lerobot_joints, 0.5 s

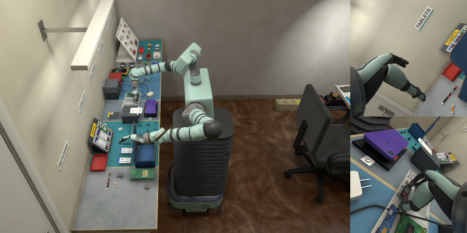R joints 36 65 -32 80 133 -89 -50, 465 -348 15, -5 1 -100, 11 99 0, 15, tips 14 20 91, 14 57 92, 6 38 52. L joints 64 132 -73 141 5 -23 111, 424 395 276, 56 5 -83, -82 17 -55, 81, tips 13 10 103, 18 -89 104, 3 -89 105. Torso joints 244. Base. Camera 186 1482 1450, -1 -75 -66, -100 1 0
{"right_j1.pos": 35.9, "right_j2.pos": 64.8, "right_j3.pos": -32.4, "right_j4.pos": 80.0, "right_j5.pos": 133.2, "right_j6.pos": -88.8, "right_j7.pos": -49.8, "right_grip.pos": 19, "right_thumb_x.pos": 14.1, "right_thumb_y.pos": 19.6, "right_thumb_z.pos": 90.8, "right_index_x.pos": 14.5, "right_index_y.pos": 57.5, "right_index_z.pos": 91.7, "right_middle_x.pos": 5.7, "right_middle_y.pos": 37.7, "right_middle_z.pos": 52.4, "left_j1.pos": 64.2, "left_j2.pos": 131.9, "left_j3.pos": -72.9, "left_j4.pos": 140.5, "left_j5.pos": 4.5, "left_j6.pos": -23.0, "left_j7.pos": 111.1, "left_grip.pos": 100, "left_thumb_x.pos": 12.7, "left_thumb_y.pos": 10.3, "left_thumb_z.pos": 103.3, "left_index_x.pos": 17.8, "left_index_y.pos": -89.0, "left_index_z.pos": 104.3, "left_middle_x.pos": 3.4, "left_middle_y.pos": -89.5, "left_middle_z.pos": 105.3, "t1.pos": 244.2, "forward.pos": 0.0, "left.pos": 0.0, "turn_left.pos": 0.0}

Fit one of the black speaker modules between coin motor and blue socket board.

{"right_j1.pos": 35.4, "right_j2.pos": 63.7, "right_j3.pos": -32.3, "right_j4.pos": 79.4, "right_j5.pos": 132.1, "right_j6.pos": -88.0, "right_j7.pos": -51.3, "right_grip.pos": 0, "right_thumb_x.pos": 13.7, "right_thumb_y.pos": 21.9, "right_thumb_z.pos": 89.1, "right_index_x.pos": 15.4, "right_index_y.pos": 51.5, "right_index_z.pos": 89.5, "right_middle_x.pos": 5.7, "right_middle_y.pos": 37.8, "right_middle_z.pos": 52.3, "left_j1.pos": 64.2, "left_j2.pos": 131.9, "left_j3.pos": -72.9, "left_j4.pos": 140.5, "left_j5.pos": 4.5, "left_j6.pos": -23.0, "left_j7.pos": 111.1, "left_grip.pos": 100, "left_thumb_x.pos": 12.7, "left_thumb_y.pos": 10.2, "left_thumb_z.pos": 103.3, "left_index_x.pos": 17.8, "left_index_y.pos": -89.0, "left_index_z.pos": 104.3, "left_middle_x.pos": 3.4, "left_middle_y.pos": -89.4, "left_middle_z.pos": 105.3, "t1.pos": 244.2, "forward.pos": 0.0, "left.pos": -0.1, "turn_left.pos": 0.0}
